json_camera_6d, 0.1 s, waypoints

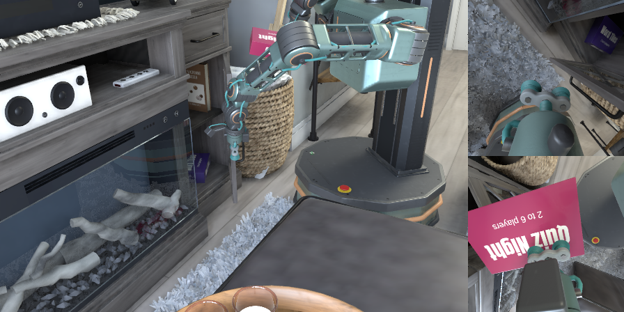R 195 -384 1570, -16 64 75, 98 18 6, 0. L 2 -14 1573, 0 68 73, -4 -73 68, 40. Camera 1095, -4 -90 -44
{"right": {"position": [0.195, -0.384, 1.570], "rotation": [0.097, -0.750, 0.655, 0.982, 0.178, 0.058], "gripper": 0.000}, "left": {"position": [0.002, -0.014, 1.573], "rotation": [-0.999, 0.029, -0.030, -0.042, -0.730, 0.682], "gripper": 0.040}}

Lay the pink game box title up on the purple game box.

{"right": {"position": [0.195, -0.385, 1.571], "rotation": [0.109, -0.764, 0.636, 0.981, 0.185, 0.054], "gripper": 0.000}, "left": {"position": [-0.043, -0.012, 1.638], "rotation": [-1.000, -0.031, 0.006, 0.028, -0.802, 0.596], "gripper": 0.040}}
